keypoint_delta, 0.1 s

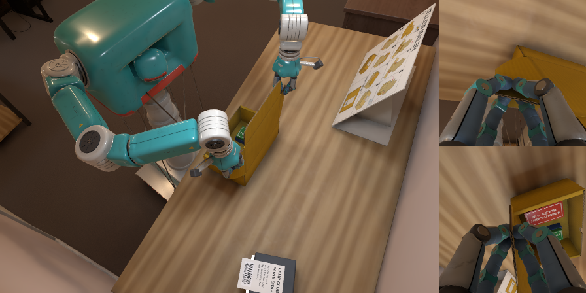R -57 744 415, 9 99 12, 13 -13 98, 3, tips 0 -9 123, 6 0 122, 0 8 123, -7 0 122. L 119 744 683, -7 99 -12, 52 -7 -85, 2, tips 0 8 123, 9 0 124, 0 -8 123, -9 0 124. Base. Camera 939, -10 83 54, 99 12 0

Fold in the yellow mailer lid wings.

R490499512500499506510499493t500520485i474500478m500469475r528500477 L488500498503500502500498488t500480485i468500473m500527478r530500475 B500500500
